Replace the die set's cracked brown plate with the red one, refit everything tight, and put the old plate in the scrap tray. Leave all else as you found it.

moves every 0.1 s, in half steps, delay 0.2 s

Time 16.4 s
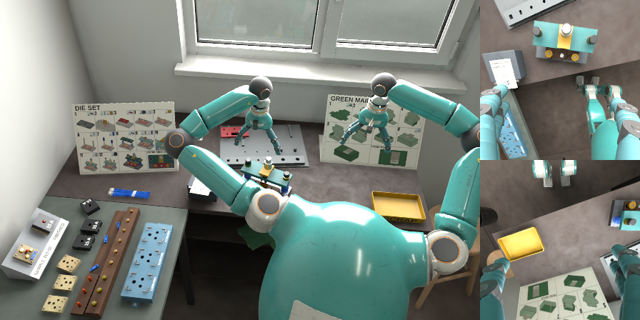C544 R602718496500600500408500539126t500425646i512574647m488574647e658673449 L510726503499600500592501461126t500575645i512426647m488426647e450695470

hold
B500502504
B498507514
B496514528
B494520542
B493526554
B492530562
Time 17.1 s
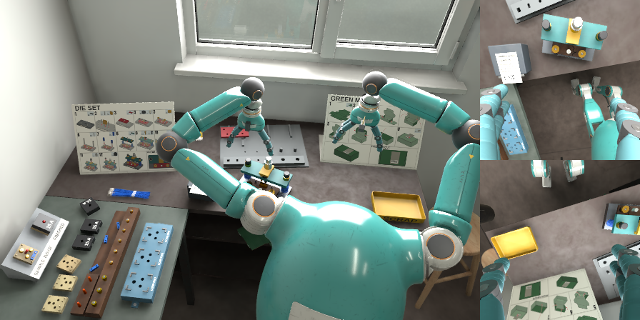C544 R589718499499600500405499531126t500425646i512574647m488574647e648674456 L497726499499600500595501468126t500575645i512426647m488426647e439695462

B491532568
B490534571
B490534570
B490532566
B491528559
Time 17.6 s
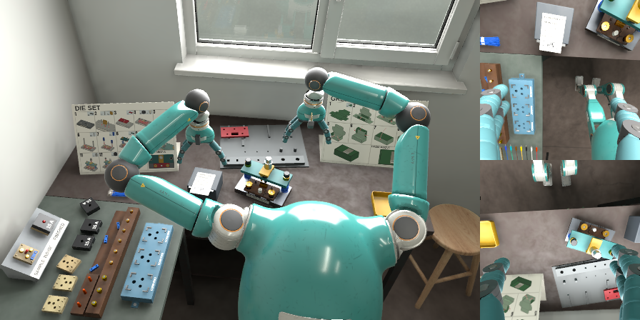C544 R543718503500600500400500507126t500425646i512574647m488574647e612674476 L454726481499600500600501493126t500575645i512426647m488426647e408695430

B493523550
B495518539
B497512525
B499505511
hold
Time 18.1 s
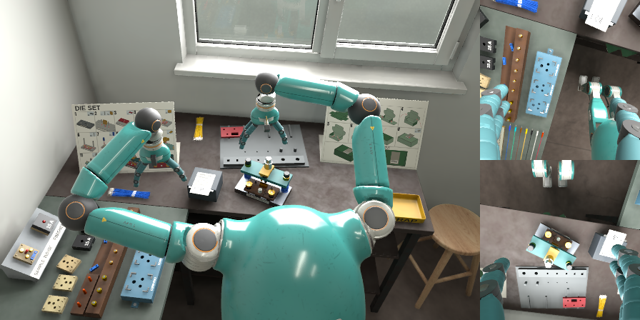C544 R512718498500600500401500490126t500425646i512574647m488574647e585673484 L429726461500600500600500510126t500575645i512426647m488426647e392695404

hold
hold
hold
hold
hold
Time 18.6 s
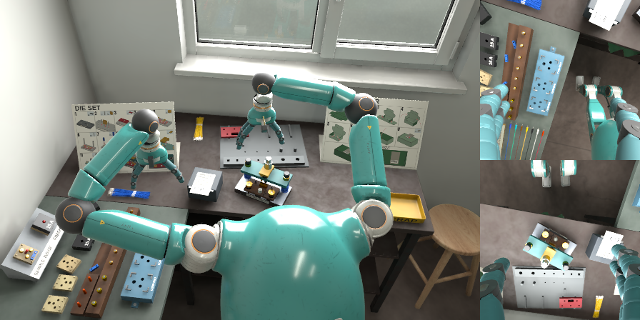C544 R513718498499600500401500490126t500425646i512574647m488574647e585673484 L429726461499600500599501510126t500575645i512426647m488426647e392695403

hold
hold
L498500499
L496500500500498500500
L494500499500494500500
L492500499503492499500
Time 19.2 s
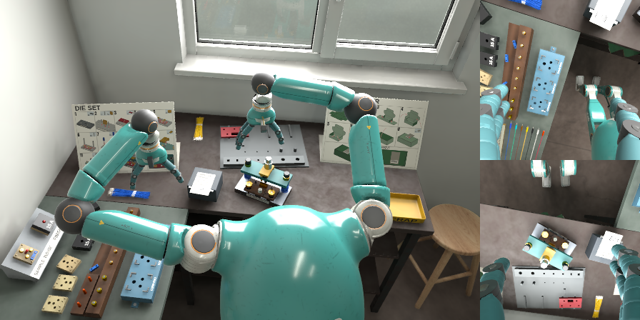C544 R512718498499600500401500490126t500425646i512574647m488574647e585673484 L429726461499600500599501510126t500575645i512426647m488426647e392695403

L489500500503490499500
L486500498501488498500
L484500497501486498500
L481500498503484499500e496512489
L479502498503482497500e494518489
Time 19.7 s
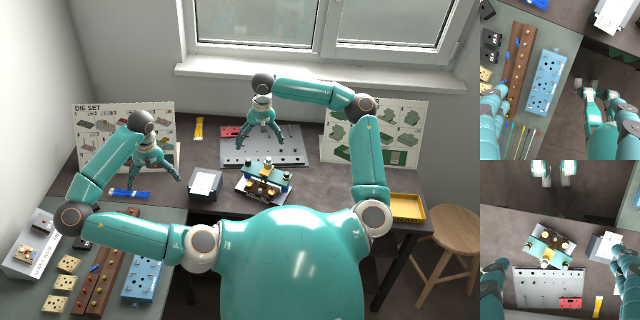C544 R512718498499600500401500490126t500425646i512574647m488574647e585673484 L426726461500600501598499519126t500575645i512426647m488426647e391696400

L477502497502480494500e495516487
L475504498502480494500e496514485
L475508498502478494500e494518482
L475508498502476494500e494522484
L474510500503474493500e493528486
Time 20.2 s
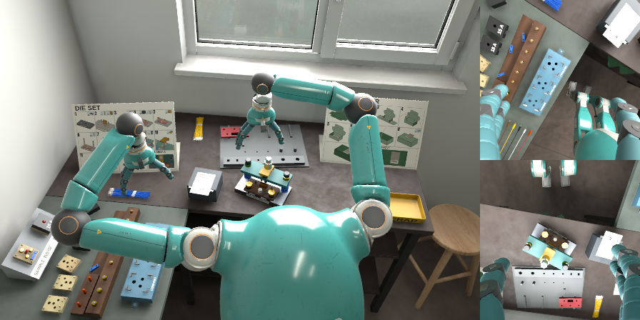C544 R512718498499600500401499490126t500425646i512574647m488574647e585673484 L420727460504600504593495536126t500575645i512426647m488426647e390700396

L474514500502474490500e492534488
L476518501501474487500e493534491
L477520503501474487500e493536491
L479524504499474487500e493540495
L482528507498476484500e494544499
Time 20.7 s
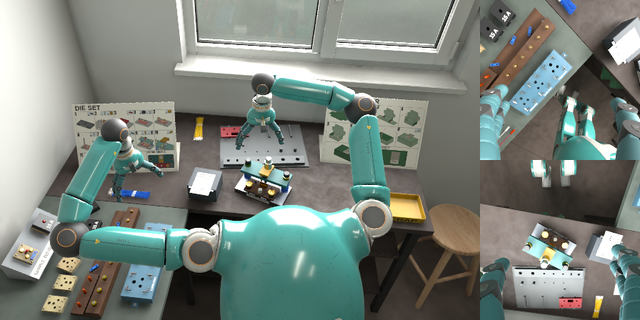C544 R512718498499600500401500490126t500425646i512574647m488574647e585673484 L413731460512599507581486557126t500575645i512426647m488426647e388709393

L486532512498476484500e494546504
L491534516496476483500e494548513
L498538519496478483500e495552517
Re499504502 L503540523495480481500e499556523
L510540528493482480500e500556530
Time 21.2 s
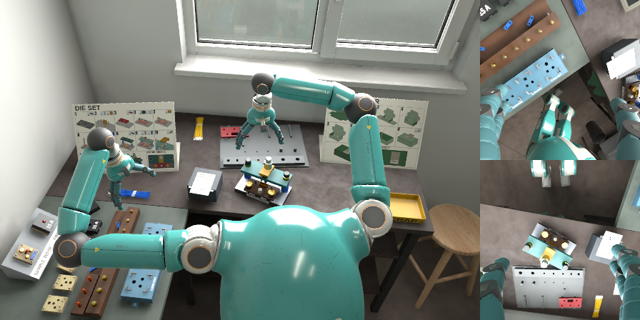C544 R512718498499600500401499490126t500425646i512574647m488574647e585674484 L410739463525596509563477574126t500575645i512426647m488426647e386722395

L518538534493486482500e502552540
L527540540490488483500e505550545
L534538543490488483500e507548549
L541534546489492485500e511546557
L549530549488494486500e514542563
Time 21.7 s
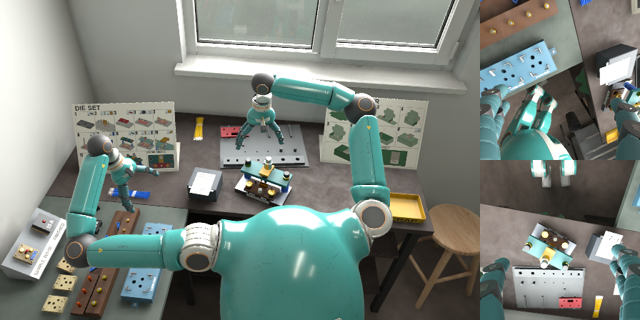C544 R512718498500600500401500490126t500425646i512574647m488574647e585674484 L415750472540591507547473584126t500575645i512426647m488426647e387735406

L555528550488496488500e517536566
L561522550489498491500e520528570
L566518550488502493500e523522573
L568512551489502495500e527512575
L568510549491502501500
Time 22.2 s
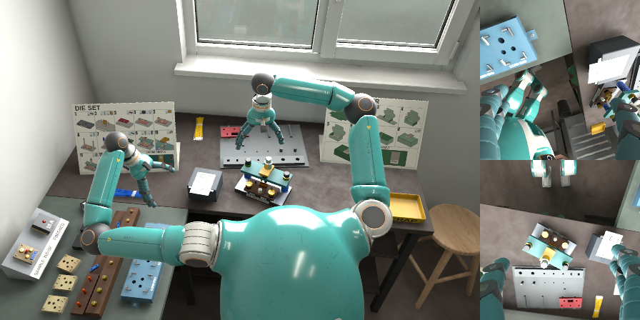C544 R512718498500600500401500490126t500425646i512574647m488574647e585674484 L430757485550587498542478588126t500575645i512426647m488426647e392744425

L566506548491504505500
L565504547492504508500e530488572
L560498547495504511500e530478567
L555496545499502513500e531474561
L549494543500502515500e530468556
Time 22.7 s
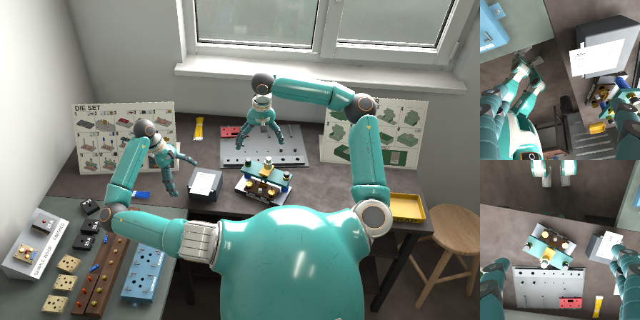C544 R513718498500600500401500490126t500425646i512574647m488574647e585674484 L448759498546588488545488588126t500575645i512426647m488426647e400742444

L544494540502502516500e528464551
L538492538503500519500e528462547
L534490538503500519500e529462543
L529488534506500518500e527460538
L523488532506498518500e525460533
